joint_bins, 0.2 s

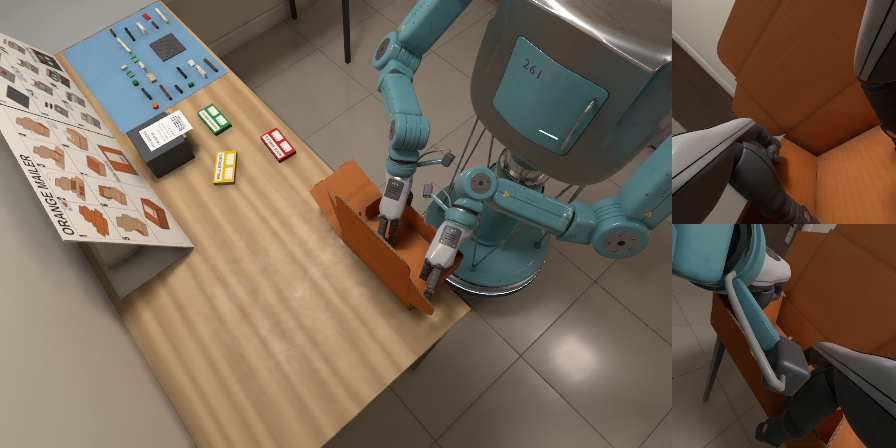R joints 34 22 -48 108 23 -76 35, 452 -52 19, -10 10 -99, 93 36 -6, 82, tips 15 3 124, 21 101 126, 5 100 122. L joints 29 9 -57 99 -41 -91 75, 514 97 44, 43 21 -88, -80 -36 -48, 73, tips 15 14 122, 20 -42 63, 4 -106 125. Torso joints 303. Base. Camera 801 225 892, -24 -38 -89, -77 63 -6

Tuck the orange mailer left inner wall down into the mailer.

128 128 128 128 128 128 128 220 128 128 128 128 128 128 128 128 128 128 128 127 128 127 129 128 191 128 128 128 128 128 128 128 128 128 128 128 128 128
